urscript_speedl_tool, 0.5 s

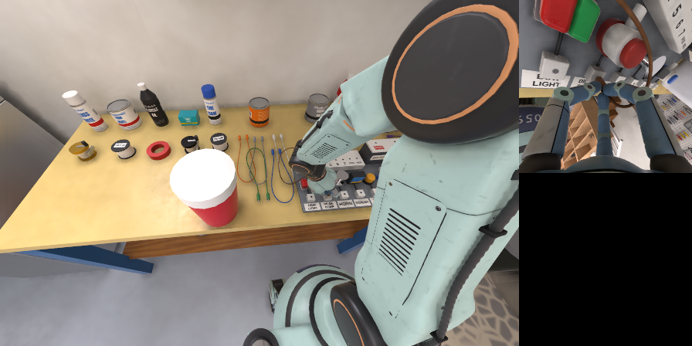R 263 567 318, 56 83 5, 83 -56 8, 5, tips 0 -16 147, 8 0 142, -8 0 142. Base. Head -5 55. Camera 639, 0 82 58, 100 0 0

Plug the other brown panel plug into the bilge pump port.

speedl(in_tool([0.002, -0.010, 0.011, 0.00, 0.00, 0.00]), a=5)
rq_move(244)
set_thumb([0.000, 0.000, 0.000])
set_index([0.000, 0.000, 0.000])
set_middle([0.000, 0.000, 0.000])
set_base([0.000, 0.000, 0.000])
set_head([0.00, 0.00])
